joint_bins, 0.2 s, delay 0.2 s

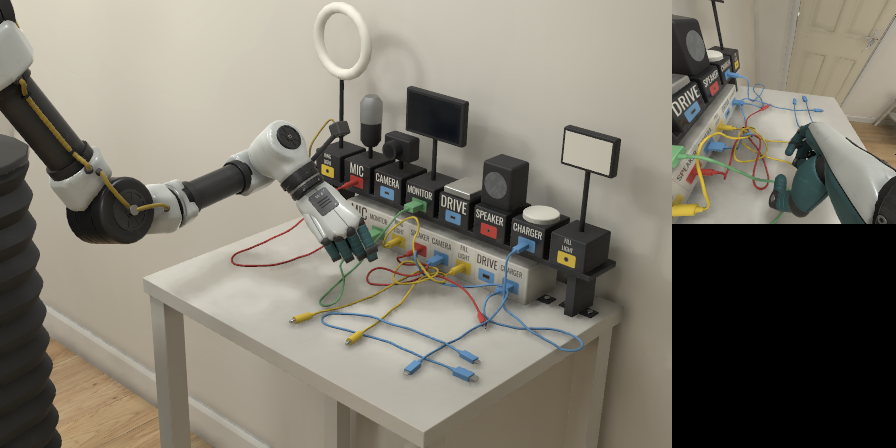R joints 19 17 72 -28 -86 124, 476 -500 61, 39 -23 -89, -49 -87 1, 17, tips 17 24 107, 17 69 108, 6 44 74, -10 40 66, -21 39 59. Torso joints 422. Base. Camera -848 -1317 809, 76 50 -41, 55 -83 1

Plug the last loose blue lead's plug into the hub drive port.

128 128 129 127 128 128 46 128 128 128 128 128 128 128 128 128 128 128 128 128 128 128 128 119 99 136
